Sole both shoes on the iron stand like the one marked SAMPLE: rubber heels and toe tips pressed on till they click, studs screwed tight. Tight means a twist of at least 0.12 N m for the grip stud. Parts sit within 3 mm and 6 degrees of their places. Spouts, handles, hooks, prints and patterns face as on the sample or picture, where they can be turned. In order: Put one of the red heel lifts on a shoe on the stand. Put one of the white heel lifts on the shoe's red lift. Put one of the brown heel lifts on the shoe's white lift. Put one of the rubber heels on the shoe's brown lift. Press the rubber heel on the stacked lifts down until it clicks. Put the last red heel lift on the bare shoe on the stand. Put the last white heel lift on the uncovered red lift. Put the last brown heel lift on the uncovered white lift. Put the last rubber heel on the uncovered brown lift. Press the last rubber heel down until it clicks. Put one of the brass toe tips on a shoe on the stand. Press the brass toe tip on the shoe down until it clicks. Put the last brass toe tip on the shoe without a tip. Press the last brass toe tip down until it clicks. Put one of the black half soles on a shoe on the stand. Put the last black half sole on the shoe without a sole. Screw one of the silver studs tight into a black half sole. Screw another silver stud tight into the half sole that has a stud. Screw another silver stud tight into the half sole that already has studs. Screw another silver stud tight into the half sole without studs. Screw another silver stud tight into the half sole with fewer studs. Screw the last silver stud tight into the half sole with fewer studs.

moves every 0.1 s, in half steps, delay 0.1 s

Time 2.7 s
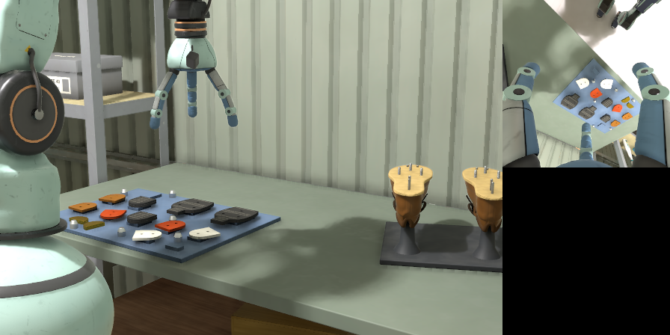C513 R471558594499600500409499541142t500418647i571541647m429541647e428452534

hold
R505500501500506500500
R515500503500516500500
R531500505500530500500
R545500506500546500500
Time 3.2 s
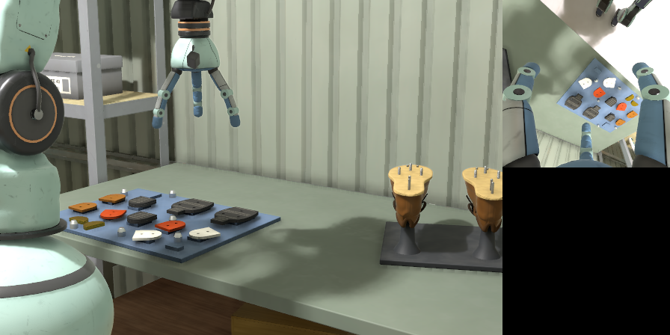C513 R474558595499600500413499549142t500418647i571541647m429541647e429452535

R553500509500556500500
R556500509500560500500
R559500510499560498500
R561500509499562498500
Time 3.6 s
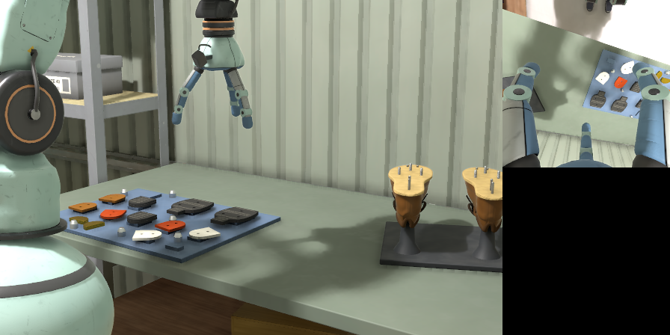C513 R485558597499600500442499581142t500418647i571541647m429541647e435455539

R559498510502560499500
R559498510502560499500
R556500509501560497500
R556500509499560498500
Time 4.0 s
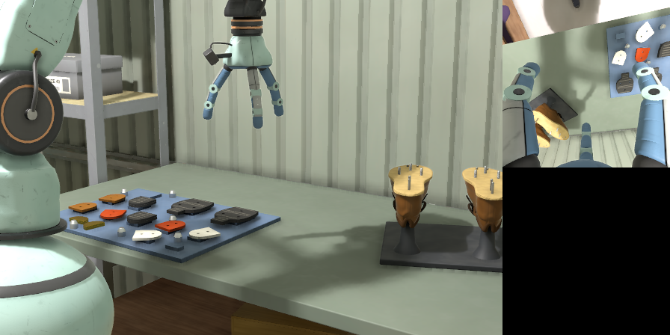C513 R499558599499600500484500599142t500418647i571541647m429541647e442458543

R551500508500550500500
R538500506502538499500
R523500503501526497500
R511500503499514498500
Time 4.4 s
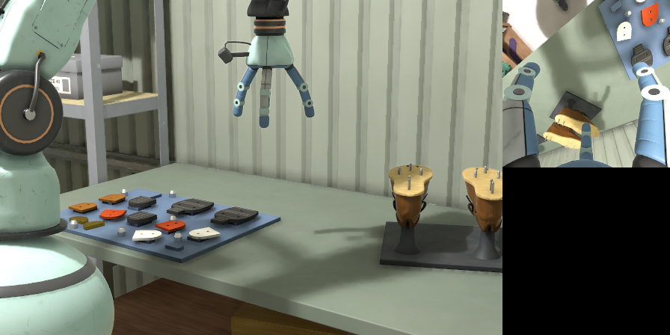C513 R508558600499600500519500598142t500418647i571541647m429541647e448462547

R505500501
hold
hold
hold
hold
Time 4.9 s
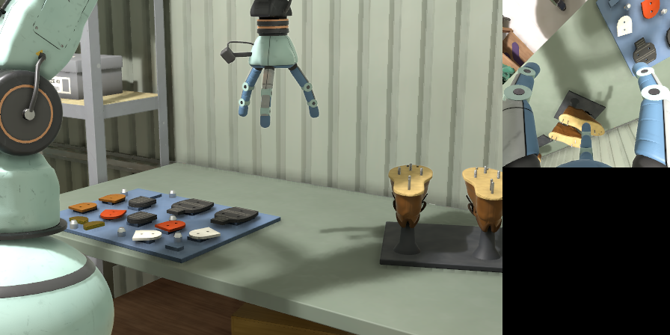C513 R509558601500600500523500597142t500418647i571541647m429541647e449463547

hold
B503496497
B507490492
B512484487
B516478482
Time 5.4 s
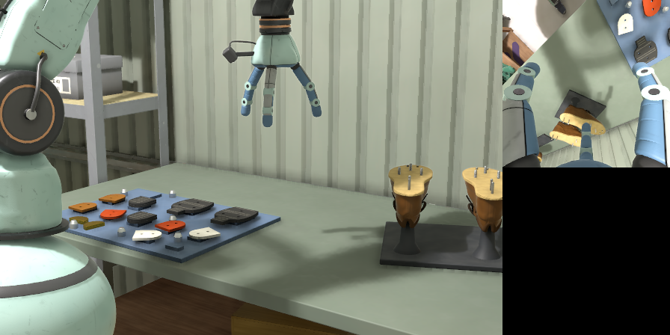C513 R512558600500600500524500597142t500418647i571541647m429541647e452463547

B519473479
B522469476
B524467474
B524465472
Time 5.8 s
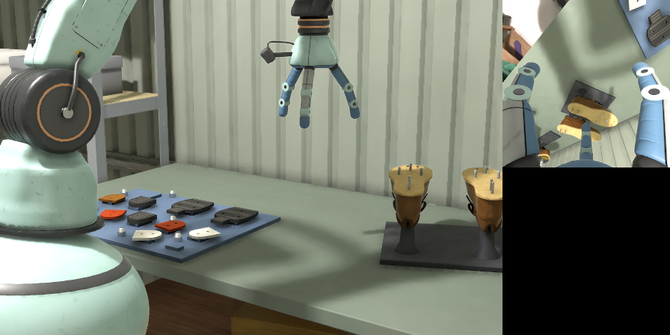C513 R531558596500600500530500595142t500418647i571541647m429541647e468463548

B524465472
B523467474
B522470476
B519474479
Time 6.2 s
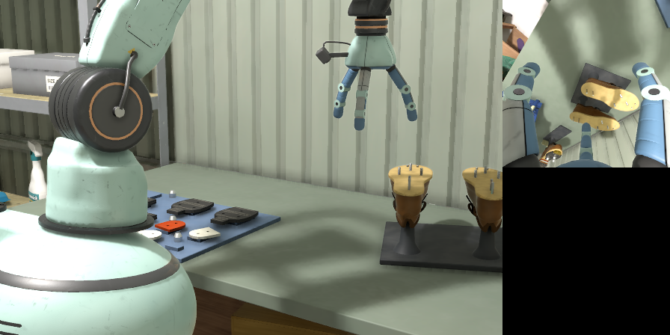C513 R557558589500600500538500593142t500418647i571541647m429541647e489463546

B515479483
B511484487
B506490492
hold
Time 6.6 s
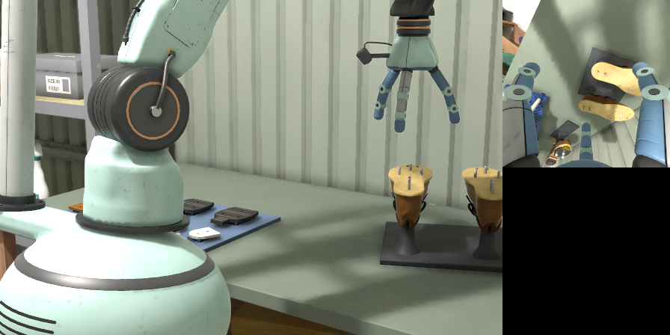C513 R573558584500600500543500590142t500418647i571541647m429541647e502463545

hold
hold
hold
hold
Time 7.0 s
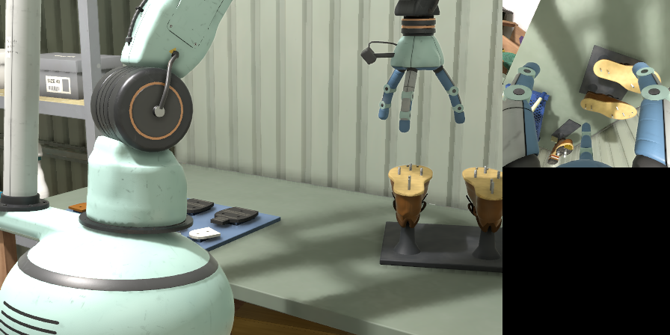C513 R573558583500600500543500590142t500418647i571541647m429541647e503463544

hold
hold
R499500503
R502504515
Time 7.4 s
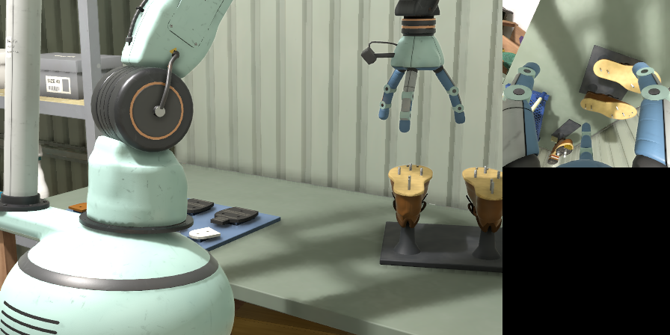C513 R574558583500600500543500590142t500418647i571541647m429541647e503463544

R505508532500498500500
R508514553500484500500
R509518571500466500500
R510518577500444500500
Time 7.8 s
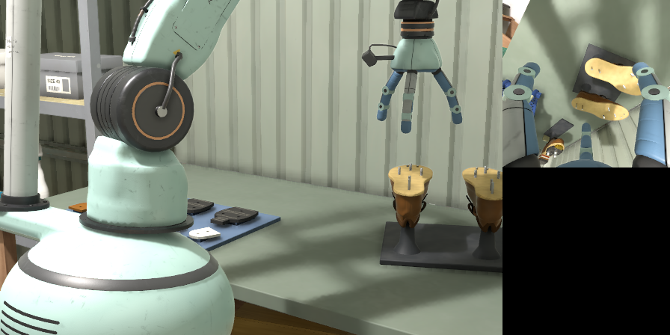C513 R575560592500600499535501594142t500418647i571541647m429541647e506466548

R510518573500428500500
R508516562500424500500
R508516558500422500500
R508518553500426500500
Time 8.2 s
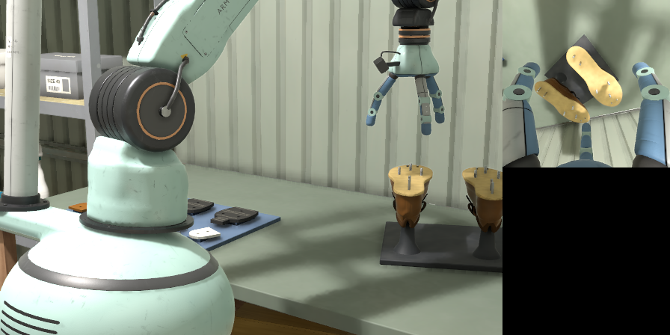C513 R577564607500600499482501598142t500418647i571541647m429541647e511474557

R507518549500428500500
R505520545500432500500
R506522543502438499500
R506524538502444499500
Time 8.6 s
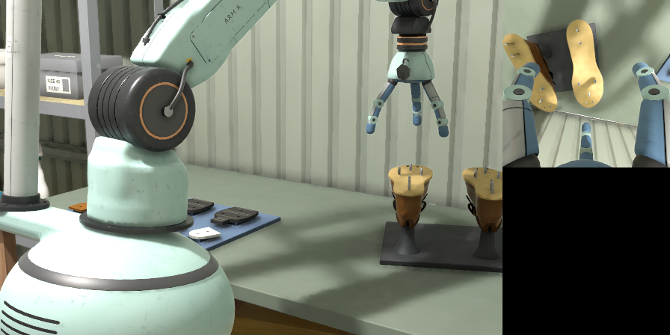C513 R578568618500600499434501575142t500418647i571541647m429541647e515482563

R504526535500448500500
R505528532500454500500
R504530528500460500500
R503532521500466500500
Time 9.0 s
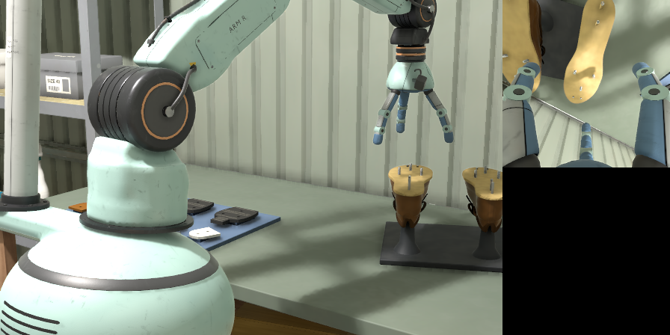C513 R580574626500600500411500545142t500418647i571541647m429541647e517489568

R502532515502474499500
R502534511502486499500
R502532508500496500500
R500526504
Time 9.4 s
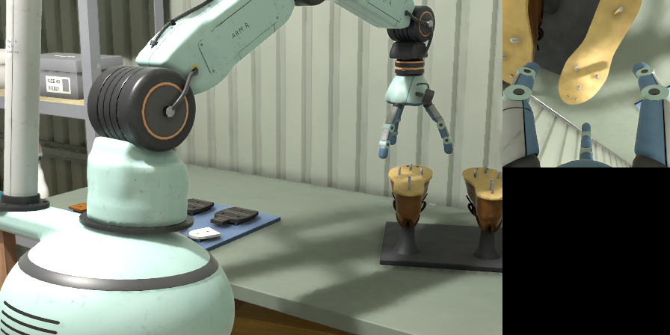C513 R580581629500600500405500530142t500418647i571541647m429541647e519494571

R501514502
R500504500
hold
hold
hold
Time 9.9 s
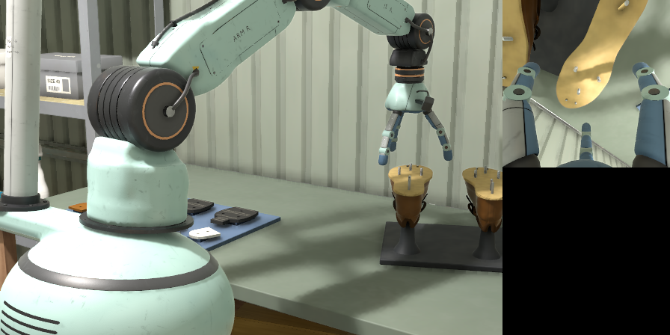C513 R580584629500600500405500530142t500418647i571541647m429541647e520496572

hold
R500514500
R499530498
R499546498
R499558498
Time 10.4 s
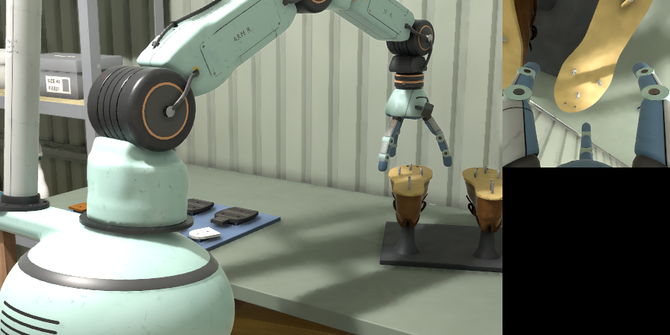C513 R580588629500600500405500530142t500418647i571541647m429541647e520497573

R499564498
R500564500
R500554500
R500540500
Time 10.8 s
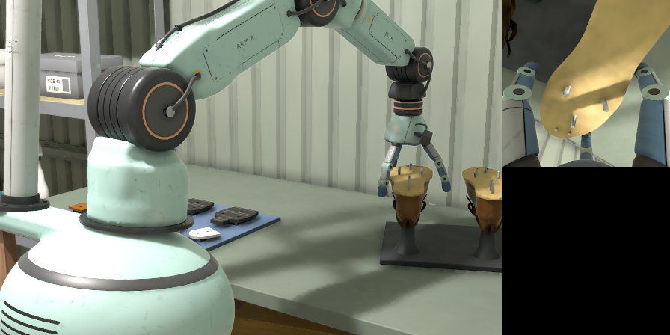C513 R580602629500600500405500530142t500418647i571541647m429541647e522503575

R500524500
R498514501500498500500
R494504501
R487500501502496499500
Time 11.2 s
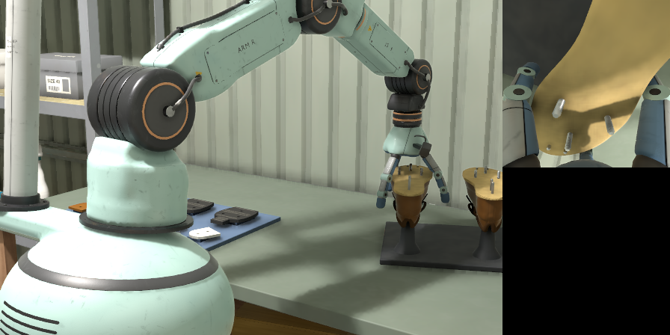C513 R580607629500600499405500530142t500418647i571541646m429541647e523506576

R482496501502494499500
R478496501
R474496503500496500500
R470496504499496498500t500505502
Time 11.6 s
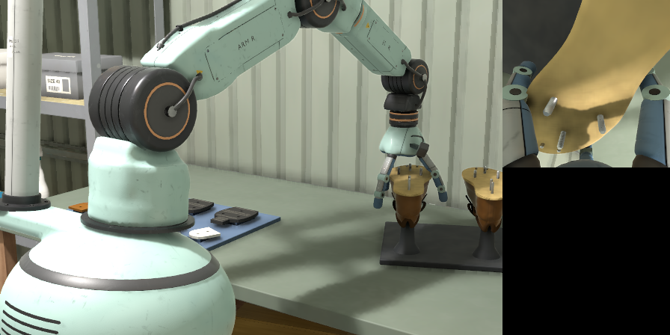C513 R577606629499600500404499527142t500414645i571541647m429541647e522504575

R467496503499496498500t500506503
R466496501499496498500t500508504
R468496500500496496500t500509504
R474496499500496496500
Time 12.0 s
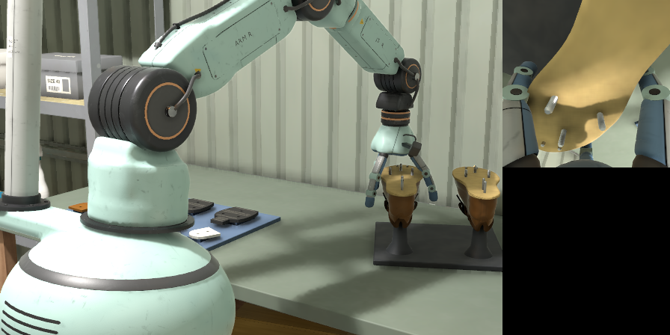C513 R572606629498600500403498523142t500416646i571541647m429541647e520501575

R476496498498496497500t500506503
R473496497498494497500
R470496496
R468496497501496497500
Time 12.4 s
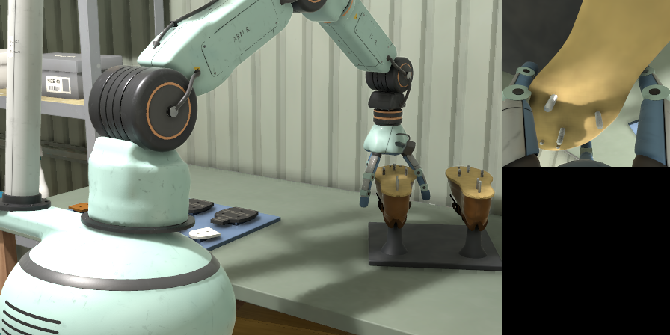C513 R569605628499600500402499519142t500416646i571541647m429541647e517497575

R467496496499496498500t500508503
R467496496500496496500
R474496494500496496500t500506502
R475496493
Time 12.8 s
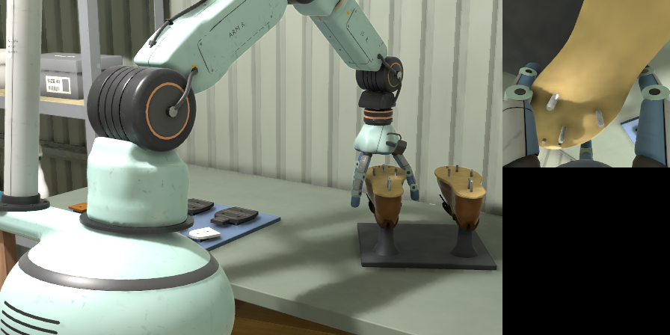C513 R563605627499600500401499515142t500420647i571541647m429541647e515494575

R475496493499496498500
R473496493499496498500t500504502
R470494492500496496500
R469494490t500505502
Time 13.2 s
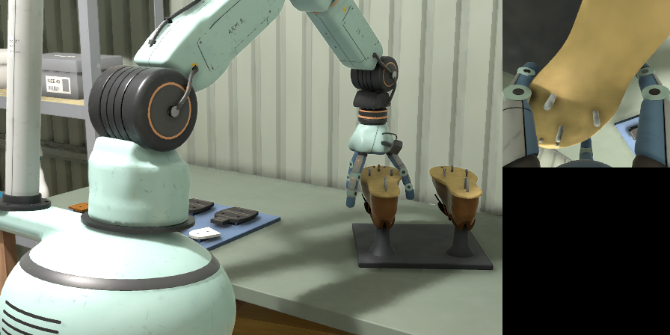C513 R560604626498600500401498512142t500417646i571541647m429541647e513491574

R472494491500498496500
R477496492501496497500
R476496491501496497500
R473494490500496496500
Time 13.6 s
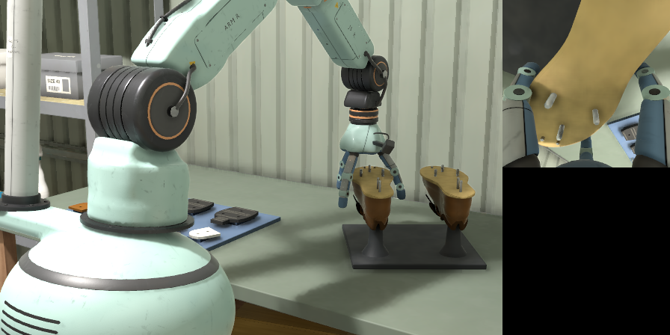C513 R556604624499600500400498508142t500418647i571541647m429541647e511488573

R472494488
R470494487500498496500
R470494487500496496500t500508503
R469494486
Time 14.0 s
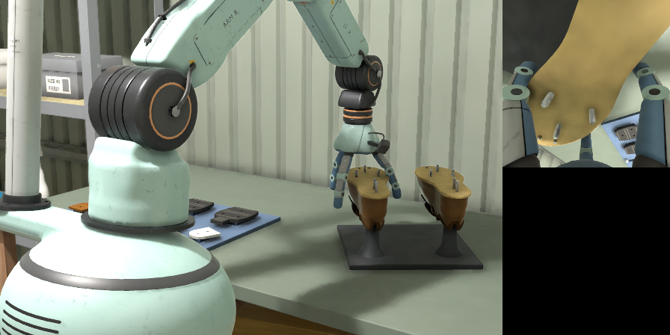C513 R552603622498600500400498504142t500415645i571541647m429541647e509485572

R469496486500498496500t500510504
R469496486500498496500
R471494486500498496500t500510504
R475496489500498496500t500507503
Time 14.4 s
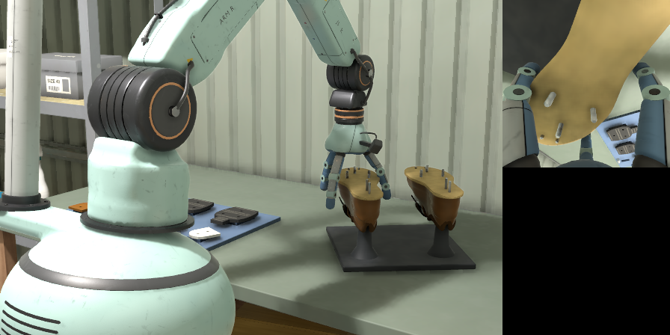C513 R547603620498600500400498501142t500419647i571541647m429541647e507482571

R478496490501498497500
R477496488501496497500t500505502
R475496484
R472496484501498497500t500506502
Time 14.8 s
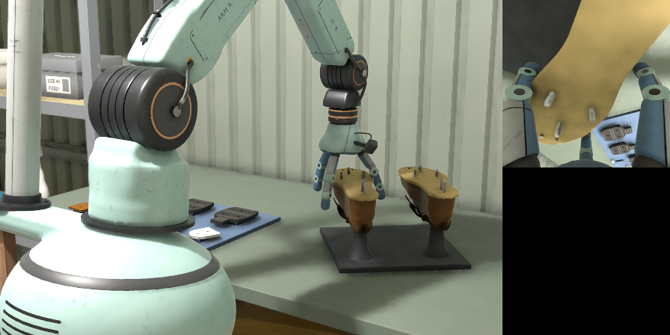C513 R544603618499600500400499497142t500418647i571541647m429541647e505480570

R472496484501498497500
R471496482500498496500
R469494483500498496500t500509504
R469494483500498496500t500510504
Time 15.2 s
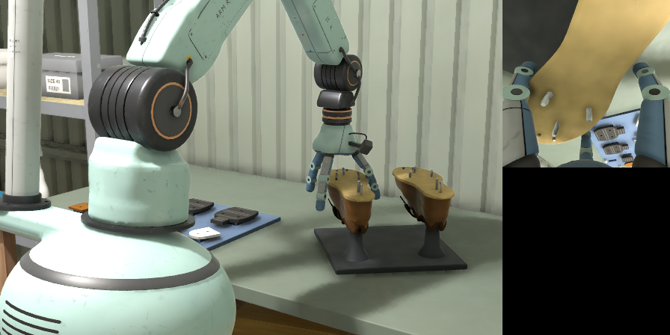C513 R541603616498600500400498494142t500415645i571541647m429541647e504478569

R471496482500498496500t500511504
R471496482501498495500t500512505
R470496480501498495500t500513505
R470494480500498496500
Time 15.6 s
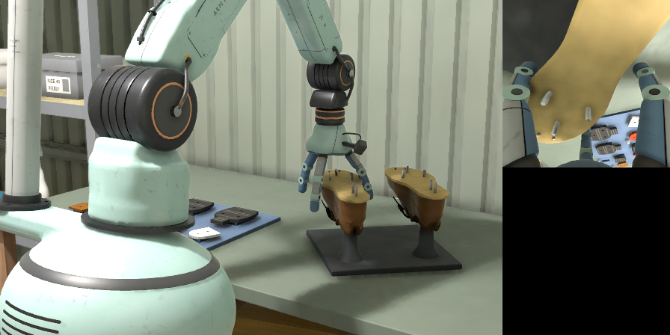C513 R537602614498600500401498490142t500415645i571541647m429541647e502475568

R473494481500498496500
R479496484
R480498486501498497500
R478496482501496497500t500504501
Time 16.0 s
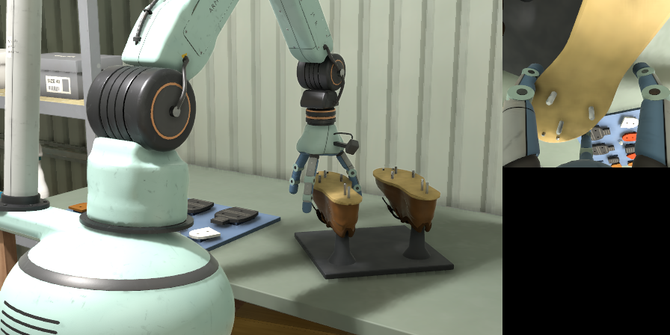C513 R533602611499600500401499487142t500422648i571541647m429541647e499473566

R475496480501496497500t500504501
R475496480501498497500
R475496480501498497500t500507503
R475496480501498497500
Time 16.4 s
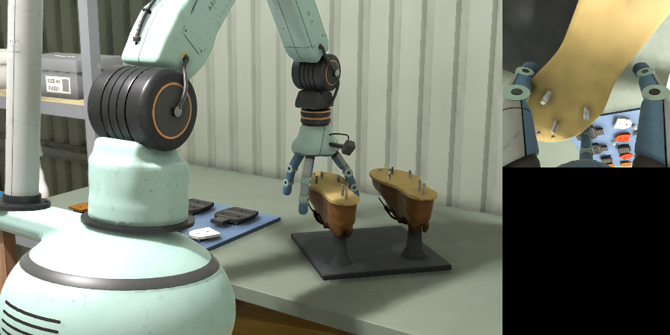C513 R530601608499600500401499483142t500416646i571541647m429541647e498471565

R474496478501498497500
R473496477t500512504
R473496477501500497500t500513505
R477496481501498497500
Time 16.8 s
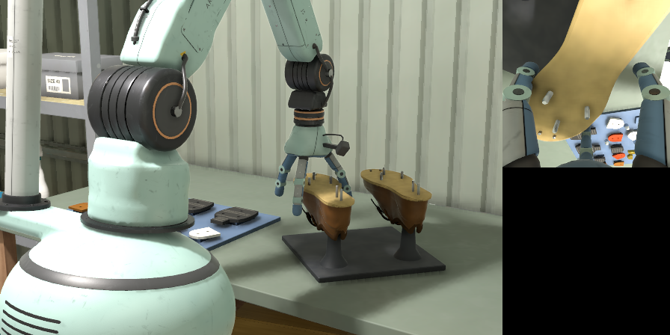C513 R526601605499600500402499480142t500419647i571541647m429541647e496469563

R481496483501496497500
R481496483
R480496481501498497500t500505502
R478496478501496497500t500506502
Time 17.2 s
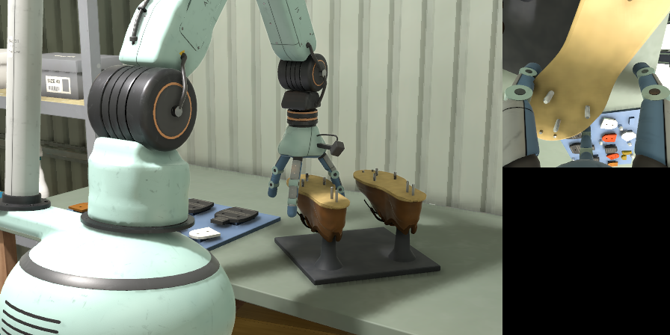C513 R523601602499600500403499477142t500419647i571541647m429541647e494467562

R477496476
R477494476501498497500
R474496476499498498500
R474496476499498498500t500511504
